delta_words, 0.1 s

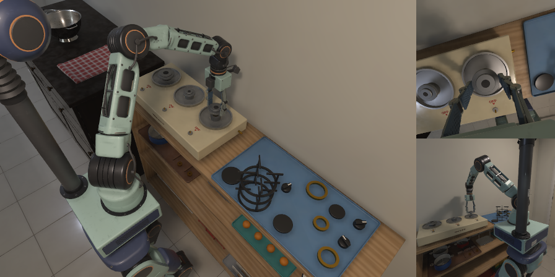R 41 831 900, -2 100 -2, 65 0 -76, 69. Base. Camera 980, 1 76 65, 100 -1 0

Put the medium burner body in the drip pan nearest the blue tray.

R down 5 close 10 B500500500
